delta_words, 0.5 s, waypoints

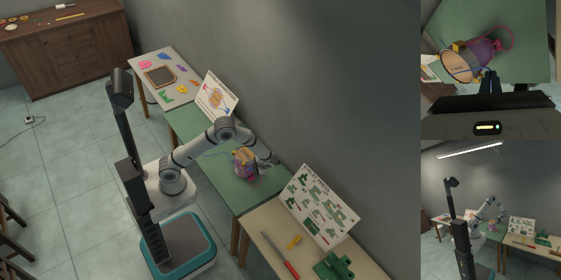R 242 1513 1079, -26 89 38, 17 43 -88, 3. Base. Camera 1718, -1 76 66, 100 2 0

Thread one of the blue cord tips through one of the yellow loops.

R right 3 down 26 away 26 tipaway 14 cw 28 tipright 6 close 3 B500500500
